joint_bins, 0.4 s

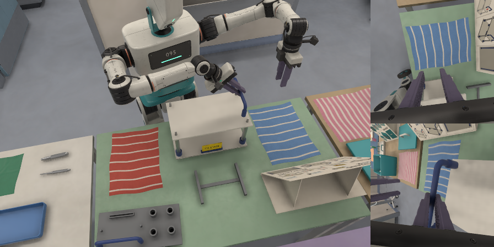R joints 107 7 -89 97 -86 48 -70, 413 213 308, 18 67 -72, -19 -69 -70, 13. L joints 134 66 -115 94 -73 102 -78, 440 404 310, 6 -1 -100, 97 -24 7, 38. Torso joints 387. Base. Camera 1022 -284 1142, -55 20 -81, 41 91 -5

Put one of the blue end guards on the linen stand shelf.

119 116 120 118 120 118 126 0 128 128 128 128 128 128 128 76 128 128 128 128
